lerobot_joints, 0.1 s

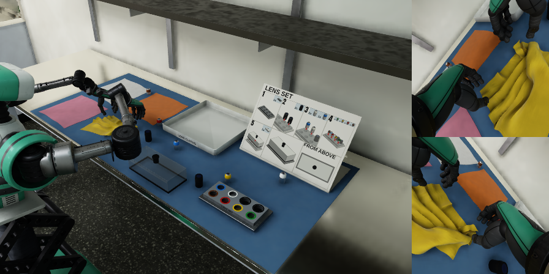R joints 100 33 -84 96 -114 68 -135, 584 -21 60, 0 1 -100, 93 37 1, 36, tips 15 22 125, 21 73 126, 4 73 126, -12 73 122, -28 74 110. L joints 82 50 -64 106 61 -73 34, 572 143 45, 1 1 -100, -94 34 -1, 34, tips 15 -22 125, 21 -72 126, 4 -72 125, -13 -72 122, -28 -74 110. Torso joints 208. Base. Camera -247 -1226 906, 62 55 -55, 66 -75 0
{"right_j1.pos": 100.4, "right_j2.pos": 32.7, "right_j3.pos": -83.8, "right_j4.pos": 96.0, "right_j5.pos": -113.9, "right_j6.pos": 68.4, "right_j7.pos": -134.7, "right_grip.pos": 37, "right_thumb_x.pos": 14.6, "right_thumb_y.pos": 21.7, "right_thumb_z.pos": 124.7, "right_index_x.pos": 21.1, "right_index_y.pos": 72.5, "right_index_z.pos": 125.8, "right_middle_x.pos": 3.7, "right_middle_y.pos": 72.6, "right_middle_z.pos": 125.7, "right_ring_x.pos": -12.5, "right_ring_y.pos": 72.6, "right_ring_z.pos": 121.6, "right_little_x.pos": -27.9, "right_little_y.pos": 74.3, "right_little_z.pos": 109.6, "left_j1.pos": 82.1, "left_j2.pos": 49.8, "left_j3.pos": -64.1, "left_j4.pos": 106.4, "left_j5.pos": 61.4, "left_j6.pos": -73.3, "left_j7.pos": 33.5, "left_grip.pos": 36, "left_thumb_x.pos": 14.7, "left_thumb_y.pos": -22.4, "left_thumb_z.pos": 124.7, "left_index_x.pos": 21.2, "left_index_y.pos": -71.7, "left_index_z.pos": 125.5, "left_middle_x.pos": 4.2, "left_middle_y.pos": -71.9, "left_middle_z.pos": 125.3, "left_ring_x.pos": -12.8, "left_ring_y.pos": -72.1, "left_ring_z.pos": 121.6, "left_little_x.pos": -27.9, "left_little_y.pos": -74.3, "left_little_z.pos": 109.5, "t1.pos": 207.8, "forward.pos": 0.0, "left.pos": 0.0, "turn_left.pos": 0.0}

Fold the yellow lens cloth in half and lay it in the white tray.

{"right_j1.pos": 99.2, "right_j2.pos": 33.0, "right_j3.pos": -84.6, "right_j4.pos": 96.6, "right_j5.pos": -115.4, "right_j6.pos": 67.3, "right_j7.pos": -134.1, "right_grip.pos": 40, "right_thumb_x.pos": 14.7, "right_thumb_y.pos": 20.3, "right_thumb_z.pos": 124.7, "right_index_x.pos": 21.0, "right_index_y.pos": 73.5, "right_index_z.pos": 125.8, "right_middle_x.pos": 3.7, "right_middle_y.pos": 73.6, "right_middle_z.pos": 125.7, "right_ring_x.pos": -12.4, "right_ring_y.pos": 73.4, "right_ring_z.pos": 121.6, "right_little_x.pos": -27.8, "right_little_y.pos": 75.3, "right_little_z.pos": 109.5, "left_j1.pos": 81.2, "left_j2.pos": 50.1, "left_j3.pos": -64.4, "left_j4.pos": 106.7, "left_j5.pos": 60.7, "left_j6.pos": -72.5, "left_j7.pos": 33.8, "left_grip.pos": 37, "left_thumb_x.pos": 15.0, "left_thumb_y.pos": -22.1, "left_thumb_z.pos": 124.5, "left_index_x.pos": 21.0, "left_index_y.pos": -71.6, "left_index_z.pos": 125.7, "left_middle_x.pos": 4.2, "left_middle_y.pos": -72.3, "left_middle_z.pos": 125.3, "left_ring_x.pos": -12.7, "left_ring_y.pos": -72.1, "left_ring_z.pos": 121.6, "left_little_x.pos": -27.9, "left_little_y.pos": -74.1, "left_little_z.pos": 109.5, "t1.pos": 207.7, "forward.pos": 0.2, "left.pos": 0.0, "turn_left.pos": 0.0}
